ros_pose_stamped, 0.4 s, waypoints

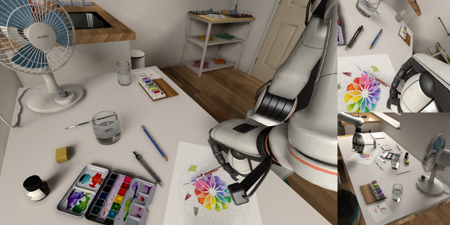R 400 105 44, -22 2 -98, -11 -99 0, 0, tips 24 56 155, 27 77 156, 9 64 89, -15 61 80, -31 57 75. Base. Camera 686 247 436, -41 -66 -63, -87 48 7
pose: {position: {x: 0.4002, y: 0.1049, z: 0.0443}, orientation: {x: -0.992, y: 0.055, z: 0.110, w: 0.006}}
gripper: {position: 0.0000}
thumb: {thumb_x: 0.0243, thumb_y: 0.0558, thumb_z: 0.1550}
index: {index_x: 0.0267, index_y: 0.0768, index_z: 0.1560}
middle: {middle_x: 0.0094, middle_y: 0.0642, middle_z: 0.0889}
ring: {ring_x: -0.0147, ring_y: 0.0613, ring_z: 0.0799}
little: {little_x: -0.0314, little_y: 0.0565, little_z: 0.0745}
base: {forward: 0.0000, left: 0.0000, turn_left: 0.000}

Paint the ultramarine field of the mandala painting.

pose: {position: {x: 0.4116, y: 0.1004, z: 0.0388}, orientation: {x: -0.992, y: 0.055, z: 0.110, w: 0.006}}
thumb: {thumb_x: 0.0256, thumb_y: 0.0611, thumb_z: 0.1520}
index: {index_x: 0.0276, index_y: 0.0718, index_z: 0.1533}
ring: {ring_x: -0.0141, ring_y: 0.0613, ring_z: 0.0801}
little: {little_x: -0.0306, little_y: 0.0565, little_z: 0.0749}
base: {forward: -0.0001, left: 0.0001, turn_left: 0.000}
